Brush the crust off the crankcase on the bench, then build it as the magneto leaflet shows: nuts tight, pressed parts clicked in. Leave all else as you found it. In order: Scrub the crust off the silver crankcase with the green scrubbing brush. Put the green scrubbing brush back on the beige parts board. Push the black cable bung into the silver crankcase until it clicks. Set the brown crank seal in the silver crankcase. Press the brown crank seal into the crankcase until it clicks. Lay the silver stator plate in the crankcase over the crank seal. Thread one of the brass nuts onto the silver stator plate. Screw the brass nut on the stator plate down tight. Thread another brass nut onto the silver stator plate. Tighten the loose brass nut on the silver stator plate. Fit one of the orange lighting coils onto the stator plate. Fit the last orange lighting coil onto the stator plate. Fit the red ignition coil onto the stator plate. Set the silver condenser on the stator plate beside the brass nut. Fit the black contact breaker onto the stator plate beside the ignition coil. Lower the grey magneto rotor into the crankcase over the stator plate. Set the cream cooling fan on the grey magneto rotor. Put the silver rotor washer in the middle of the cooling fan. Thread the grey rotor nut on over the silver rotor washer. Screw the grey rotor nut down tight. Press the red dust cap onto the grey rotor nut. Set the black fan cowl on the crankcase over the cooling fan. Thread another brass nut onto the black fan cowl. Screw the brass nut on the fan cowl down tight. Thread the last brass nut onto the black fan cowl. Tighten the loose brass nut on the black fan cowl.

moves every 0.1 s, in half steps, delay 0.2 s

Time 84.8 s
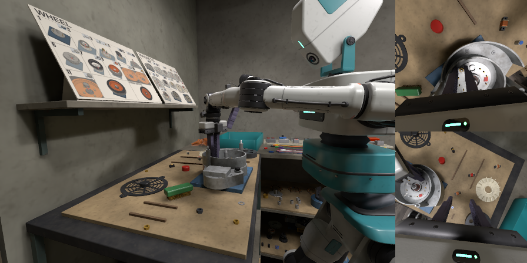C507 R537528501463593502505500600054e621489540 L512559450500600500567500574019e535493379

L500498500501382498500
L498498499500382500500
L499500502500382500500e503488503
L500500500500382500500
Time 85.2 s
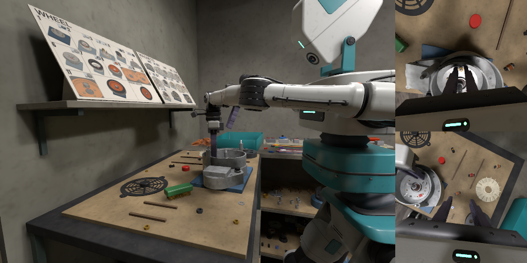C507 R537528501463593502505500600054e621489540 L512558450500600500474500596019e536492379

L500500500500382500500
L500500500500382500500
L500500500500382500500
L500500500502382501500
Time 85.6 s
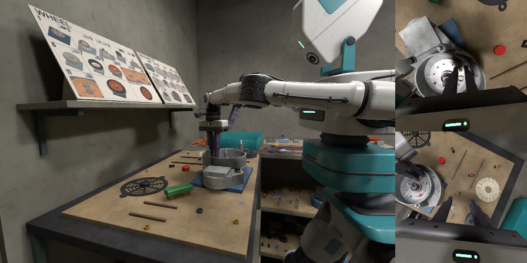C507 R537528501463593502505500600054e621489540 L512558450500600500408500539019e536490379

L500500500502382501500
L498500499500382500500
L500500500500382500500
L500500500500382500500
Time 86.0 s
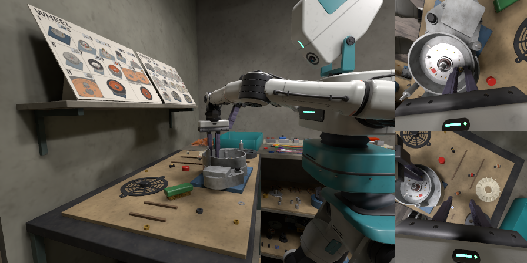C507 R537527501463593502505500600054e621489540 L512558450500600500412500452019e536489379

L500500500500384500500
L500500500500384500500
L500500500500382500500
L500500500500382500500
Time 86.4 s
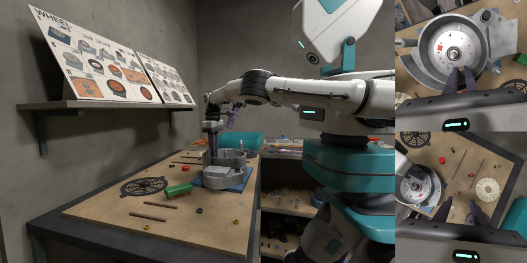C507 R537528501463593502505500600054e621489540 L512558450500600500482500402019e537487380

L500500500500382500500e506484507
L500502500500384500500
L500506500500400500500
L502508501500420500481
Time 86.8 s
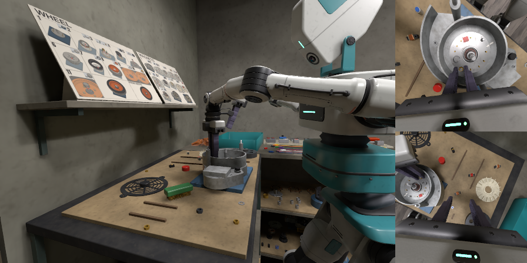C507 R537528501463593502505500600054e621489540 L512558450500600500557500418019e538484380

L500504500500454500500
hold
L500500500500498500500
hold
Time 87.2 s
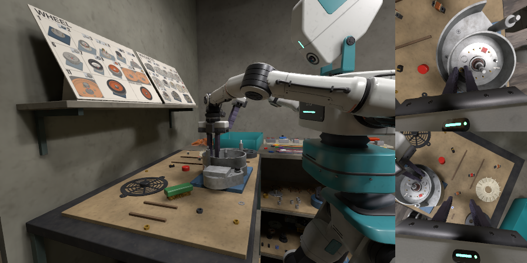C507 R537527501463593502505500600054e621489540 L512559450500600500589500454013e538484380

hold
L498500499500508500500
L498500499500546500500
L498500499500584500500
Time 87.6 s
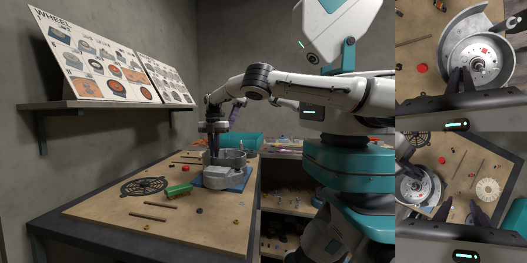C507 R537527501463593502505500600054e621489540 L512559450500600500588500452012e538484380

L498500499500602500500
L500500500500606500500
L500500500500606500500
L500500500500606500500
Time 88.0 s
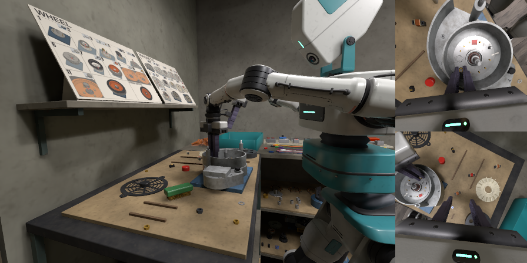C507 R537527501463593502505500600054e621489540 L512559450500600500544500410012e537486380

L498500499500606500500
L498500499500606500500
L498500499500606500500
L498500499500606500500
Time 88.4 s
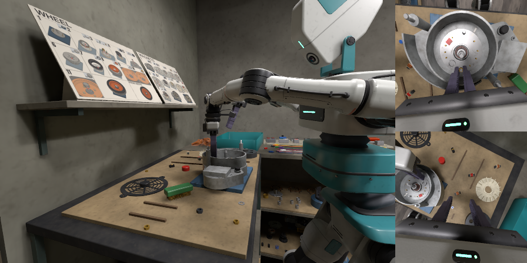C507 R537527501463593502505500600054e621489540 L512559450500600500456500410012e537488380

L498500499500606500500
L498500499500606500500
L498500499500606500500
L498500499500606500500
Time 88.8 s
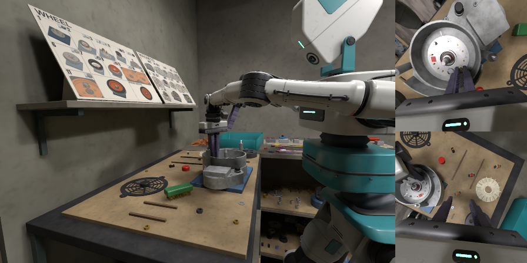C507 R537527501463593502505500600054e621489540 L512559451500600500408500460012e536490379

L498500499500606500500
L498500499500606500500
L498500499500606500500
L498500499500606500500
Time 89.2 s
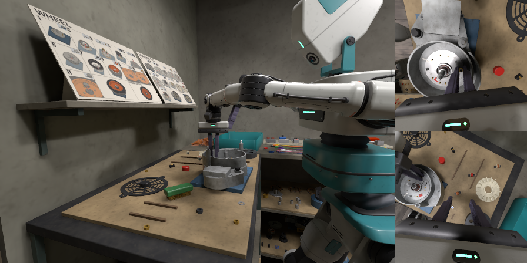C507 R537527501463593502505500600054e621489540 L512559451500600500408500539012e536491379

L498500499500606500500
L498500499500604500500
L498500499499594502500
L498500499499582502500
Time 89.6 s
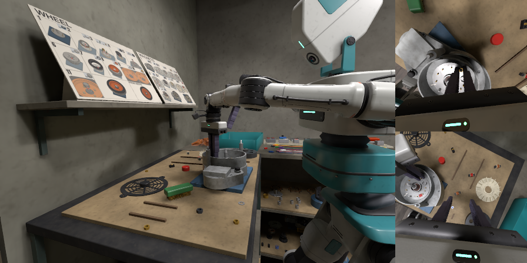C507 R537527501463593502505500600054e621489540 L512559450500600500474500597012e535493379

L498500499500570500500
L498500499500562500500
L498500499500556500500
L498500499499550502500
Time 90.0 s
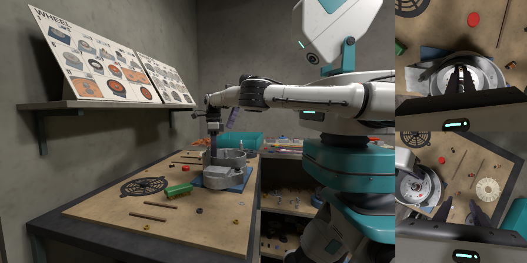C507 R537527501463593502505500600054e621489540 L512559450500600500523500597012e535493379

L498500499499544502500
L498500499500538500500
L500500500500522500500
hold
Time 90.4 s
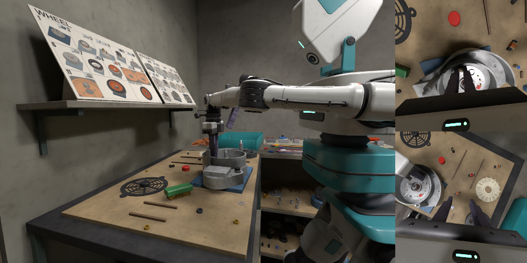C507 R537528501463593502505500600054e621489540 L512559451500600500558500582013e535494379

hold
L501500498500502500510
L501500498500502500504
hold
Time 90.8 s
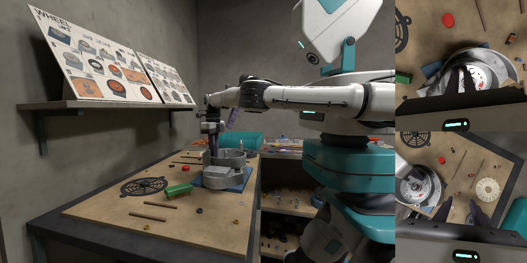C507 R537528501463593502505500600054e621489540 L512559451500600501560499580013e535494379

hold
hold
hold
L500492500
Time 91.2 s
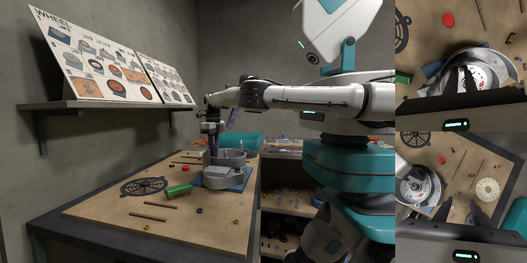C507 R537527501463593502505500600054e621489540 L512559450500600500560500580017e535494378

L500476500
L500450500
L501424496
L502412484500496500500
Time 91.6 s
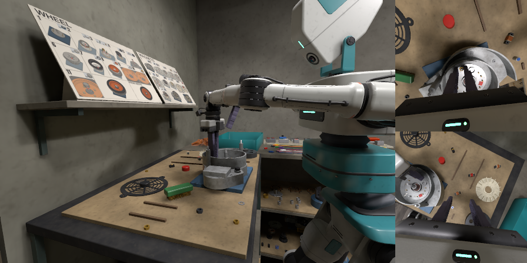C507 R537528501463593502505500600054e621489540 L512554450500600500561500580017e536491379

L503416465500486500500
L504440439500476500500
L505474414498466499500e477476410
L506504401498458499500e476492395
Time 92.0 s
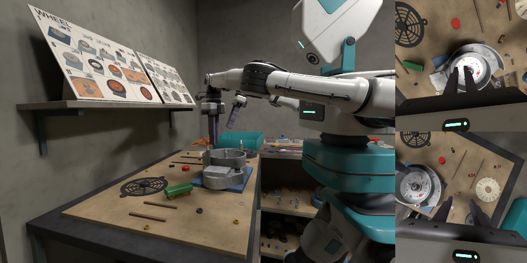C507 R537528501463593502505500600054e621489540 L513537443499600501552500585017e534482371

L506526400499452497500e481504392
L506538401499446497506
L506540401499442497500
L506540400501442498500
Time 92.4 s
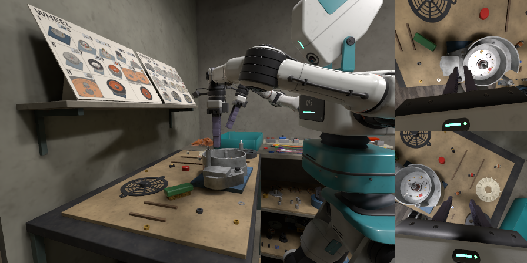C507 R537528501463593502505500600054e621489540 L513540421499600500519500598017e530482348

L506540400500440500500
L506538401498438499500
L505538403499440497500
L506538401499442497500
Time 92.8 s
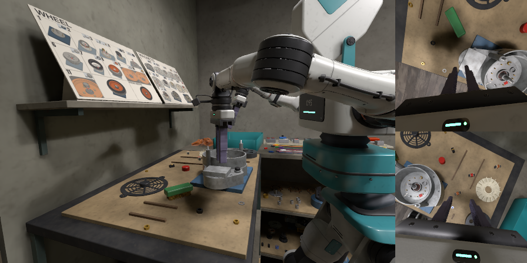C507 R537527501463593502505500600054e621489540 L515550396499600500467499595023e532485325

L506538401498446499500e535514413
L507538402500450500500e543514416
L507538402500454500500
L505538410498462499500
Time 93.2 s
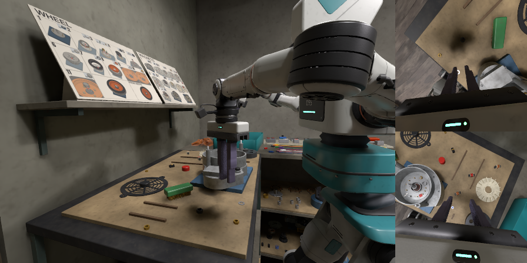C507 R537528501463593502505500600054e621489540 L516559374499600501433499574023e540489305

L504536422498472499500
L504534446498482499500
L502530473500492500500
L501522492
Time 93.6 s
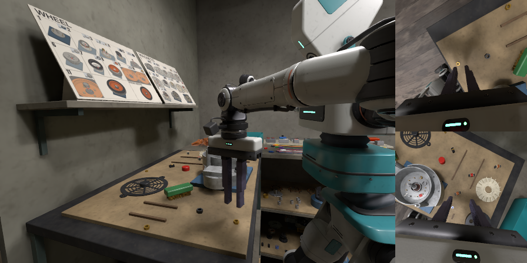C507 R537527501463593502505500600054e621489540 L517566360500600500420500560023e549494292

L498510499498500499500
hold
L500498500
hold
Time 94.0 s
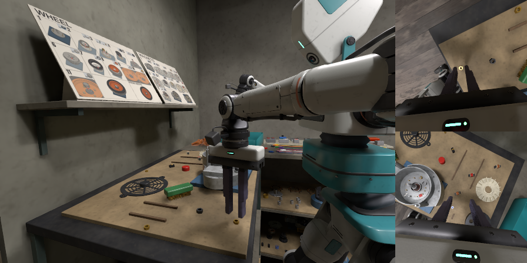C507 R537528501463593502505500600054e621489540 L517569359500600500420500559023e549496292

L502506501
L502518501
L502526501502502501500
L502528501
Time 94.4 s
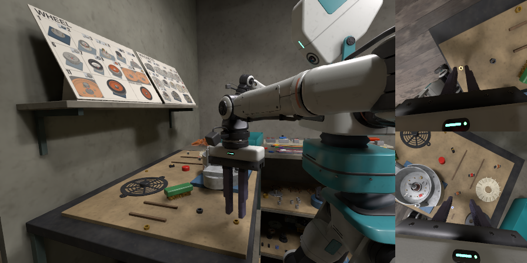C507 R537527501463593502505500600054e621489540 L517570359500600500420500559023e549496292

L502520501
L500510500
L500504500500500500477
L500500500
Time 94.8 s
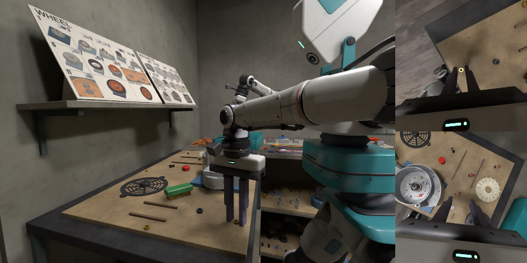C507 R537528501463593502505500600054e621489540 L517575359500600500420499560023e549498291

hold
hold
hold
hold
hold
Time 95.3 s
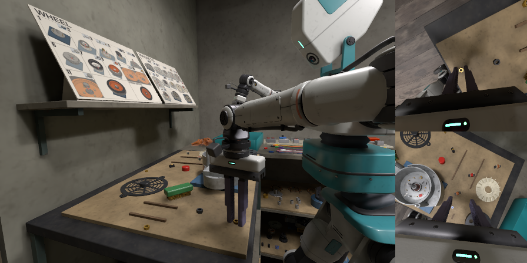C507 R537528501463593502505500600054e621489540 L517575359500600500420499560013e549498291

hold
L500492500
L500478500
L501456509500492500500e498474506
L506432524500476500500e490466515
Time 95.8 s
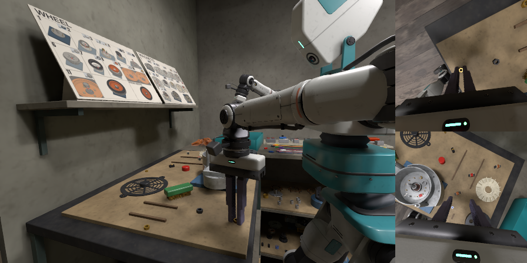C507 R537528501463593502505500600054e621489540 L517572359499600500420499560012e549497291

L511428545498454499500e479464528
L517444568499430497500
L520460583501414498500
L519472584500408500500
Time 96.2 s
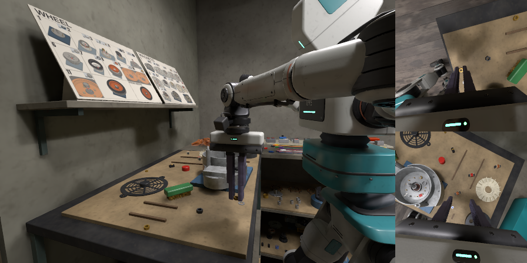C507 R537528501463593502505500600054e621489540 L520557371500600500402500522012e545490298

L519480578502406501500
L517482573502404501500e475470559
L516482570502404501500e479466560
L515484568500404500500e483468562
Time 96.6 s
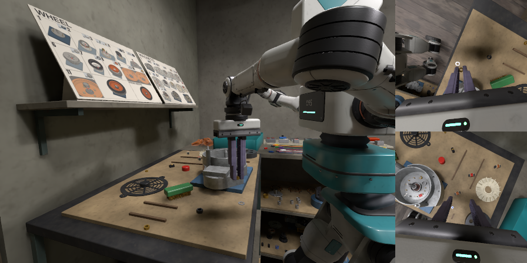C507 R537527501463593502505500600054e621489540 L524553386500600500408500460012e537483313

L516484566500402500500
L516484566502402501500
L516482566502404501500
L516484566500404500500
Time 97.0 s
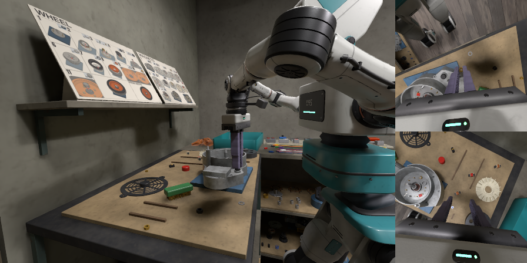C507 R537528501463593502505500600054e621489540 L527549401500600499459499409012e534477327

L515482568500404500500
L517482573502404501500e508464567
L518482577502404501500e514462576
L519480580500404500500
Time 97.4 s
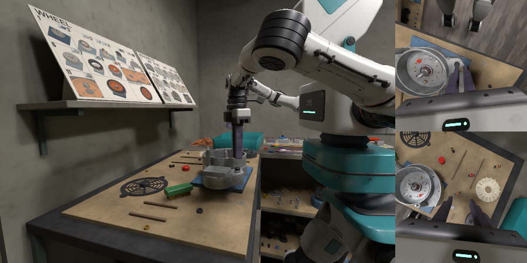C507 R537527501463593502505500600054e621489540 L532545419500600500539500408012e535470342

L520486583500412500500
L520498583500424500500
L515522568502442501500
L509548544502466501500
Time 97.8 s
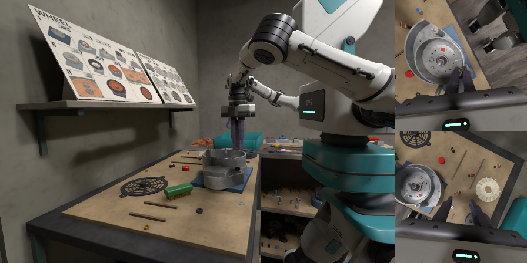C507 R537528501463593502505500600054e621489540 L536543435501600499583499444012e539464361

L505554521502484501500
L502540507
L502524501
hold
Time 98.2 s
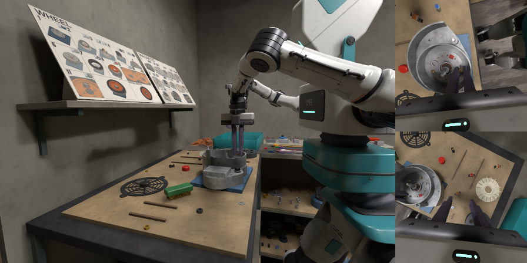C507 R537528501463593502505500600054e621489540 L537553441500600500591500459012e539468368

hold
hold
L498510499
L497520501
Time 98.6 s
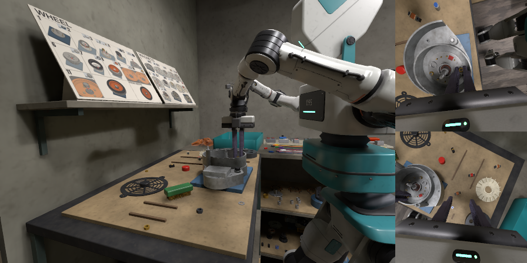C507 R537527501463593502505500600054e621489540 L537554441500600500591500458012e539468368

L497524501
L500520500
L500510500
hold
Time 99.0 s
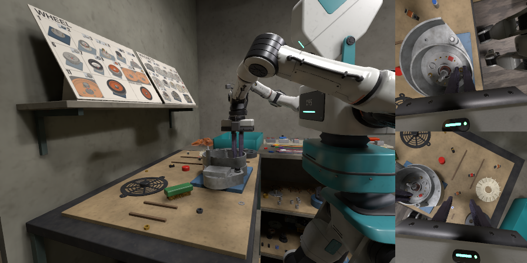C507 R537527501463593502505500600054e621489540 L537558441500600500591500458012e538470369

L500506500
hold
L500506500500508500500
L500506500500548500500
L500506500500592500500
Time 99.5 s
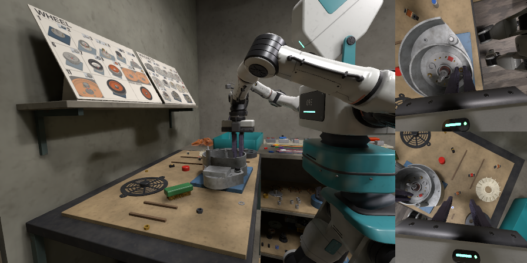C507 R537527501463593502505500600054e621489540 L537558441500600500590500456012e538470369

L500506500500614500500
L500506500500618500500
L500504500500618500500
L500504500500618500500
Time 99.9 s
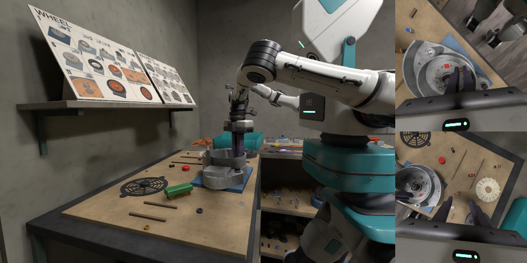C507 R537527501463593502505500600054e621489540 L537558441500600500533500406012e535475367

L500504500500618500500
L500504500500618500500
L500504500500616500500
L500504500500616500500
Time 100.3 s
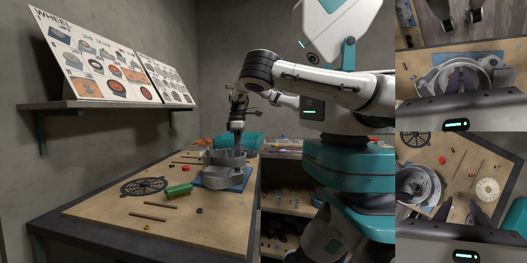C507 R537527501463593502505500600054e621489540 L537558441500600500448500415012e533480367

L500504500500618500500
L500504500500618500500
L500504500500618500500
L500504500500618500500
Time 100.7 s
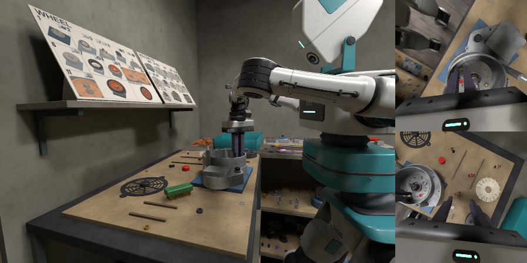C507 R537527501463593502505500600054e621489540 L537558441500600500400500497012e532485366

L500504500500618500500
L500502500500618500500e498510499
L500502500500618500500
L500502500500618500500
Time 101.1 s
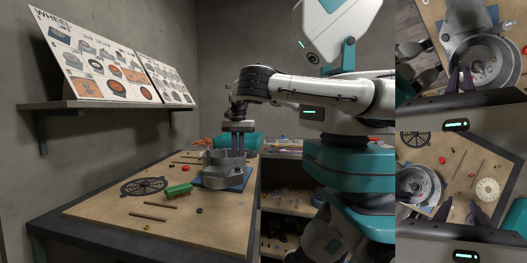C507 R537528501463593502505500600054e621489540 L537558441500600501435500576012e531488366

L500502500500618500500
L500502500500616500500
L500502500500616500500
L500502500500618500500
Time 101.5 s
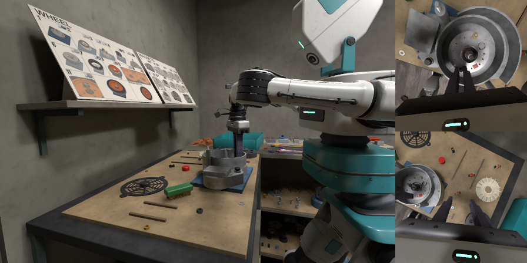C507 R537527501463593502505500600054e621489540 L537558441500600500517500599012e531491366

L500502500500618500500
L500502500500614500500
L500502500500602500500
L500500500500582500510
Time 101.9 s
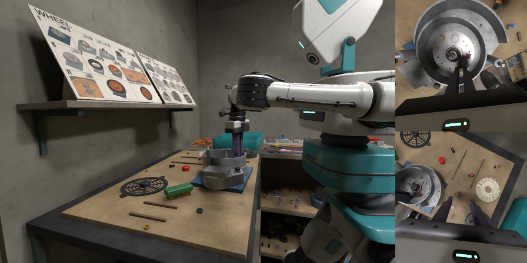C507 R537527501463593502505500600054e621489540 L537558441501600500586499551012e531493366

L500500500500546500507
L500500500500516500500
hold
hold
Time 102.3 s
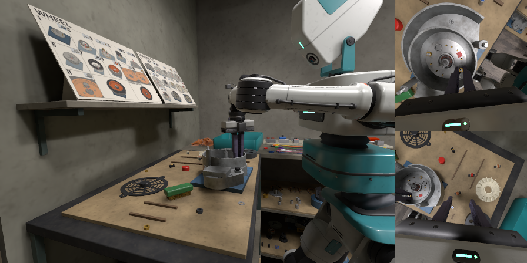C507 R537527501463593502505500600054e621489540 L537558441501600500597499524018e530494366

hold
L500500500500492500500
L500498500500454500500
L500496500500412500500e502482501
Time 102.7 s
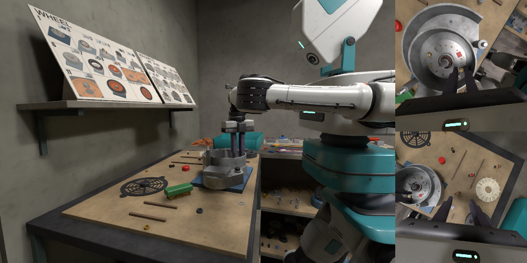C507 R537527501463593502505500600054e621489540 L537558441501600500597499526019e530494366

L500496500500394500500
L500498500500392500500
L500500500500390500500
L500500500500390500500
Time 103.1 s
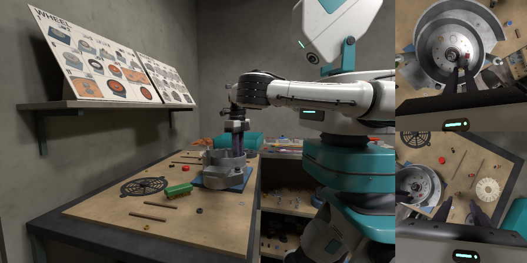C507 R537527501463593502505500600054e621489540 L537558441501600500554500584019e531491366

L500500500500392500500
L500500500500392500500
L500500500500390500500
L500500500500390500500
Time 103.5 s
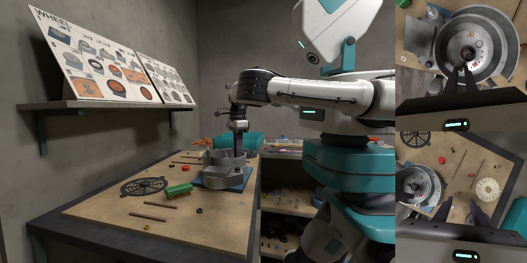C507 R537528501463593502505500600054e621489540 L537558441500600500464500593019e531489366

L500500500500390500500
L499500502500392500500
L499500502502392501500
L500500500502390501500
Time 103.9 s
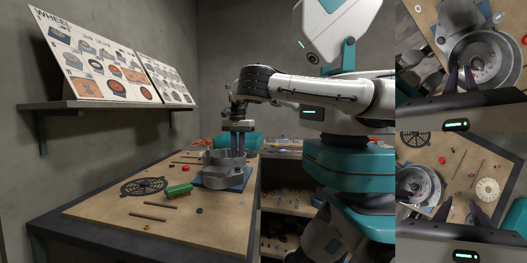C507 R537528501463593502505500600054e621489540 L537558441500600500407500536019e532487366

L501498498500390500500e506476500
L500500500500392500500
L500500500500392500500
L500500500500390500500
